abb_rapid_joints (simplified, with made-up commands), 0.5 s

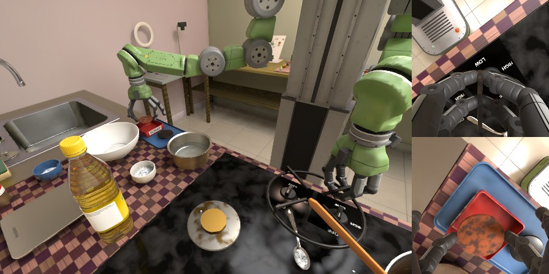R joints 44 4 67 32 133 130 -45, 428 -540 56, -1 0 -100, -69 73 1, 126, tips 18 -83 143, 18 79 144, -18 39 148, -18 -39 148. L joints 1 -50 87 75 116 151 -8, 369 210 72, -4 3 -100, 55 84 0, 0, tips 19 6 146, 18 -9 146, -18 -5 145, -18 5 146. Torso joints 795. Base. Camera 797 192 444, -59 -58 -56, -68 74 -5
T_ROB_R: MoveAbsJ [44.5,3.9,66.7,32.4,133.0,129.8,-44.9], v10, fine, tool0;
T_ROB_R: g_MoveTo 126.1;
T_ROB_R: Set_thumb [18.4,-82.6,142.6];
T_ROB_R: Set_index [18.4,78.5,143.5];
T_ROB_R: Set_middle [-18.4,38.9,147.6];
T_ROB_R: Set_ring [-18.4,-39.0,147.6];
T_ROB_L: MoveAbsJ [1.5,-50.3,87.0,75.1,115.8,151.0,-7.8], v10, fine, tool0;
T_ROB_L: g_MoveTo 0.0;
T_ROB_L: Set_thumb [18.5,6.4,146.1];
T_ROB_L: Set_index [18.4,-8.9,145.9];
T_ROB_L: Set_middle [-18.4,-4.9,144.8];
T_ROB_L: Set_ring [-18.4,4.5,145.7];
Set_torso [795.2];
Set_base [0.0,0.0,0.0];

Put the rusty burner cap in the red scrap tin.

T_ROB_R: MoveAbsJ [44.0,2.2,64.3,34.3,135.8,125.9,-45.6], v60, fine, tool0;
T_ROB_R: Set_thumb [18.4,-82.1,142.9];
T_ROB_R: Set_index [18.4,78.0,143.3];
T_ROB_R: Set_middle [-18.4,26.3,146.2];
T_ROB_R: Set_ring [-18.4,-25.6,145.6];
T_ROB_L: MoveAbsJ [1.6,-50.4,86.9,75.5,116.0,150.9,-7.8], v10, fine, tool0;
T_ROB_L: Set_thumb [18.4,-16.8,132.5];
T_ROB_L: Set_index [18.4,25.1,124.6];
T_ROB_L: Set_middle [-18.4,24.3,125.6];
T_ROB_L: Set_ring [-18.4,-25.7,124.9];
